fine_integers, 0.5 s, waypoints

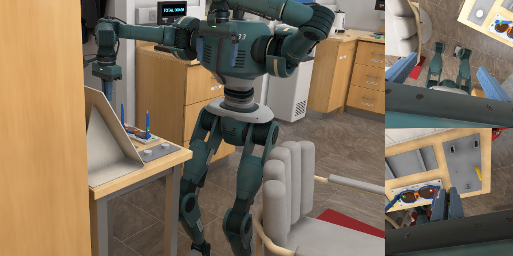R 463 -278 129, -2 -1 -100, -16 -99 1, 6. L 353 91 304, 0 0 -100, 0 -100 0, 110. Base. Camera 1508 705 564, -80 -48 -36, -53 85 5
46277,-27788,12868,31203,-2505,-229,615,35299,9095,30436,31408,5,-10,11000,0,0,0

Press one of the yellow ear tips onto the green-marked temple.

46356,-14466,16002,31223,-2366,-664,0,35337,9113,30449,31402,1,-10,11000,-9,1,0
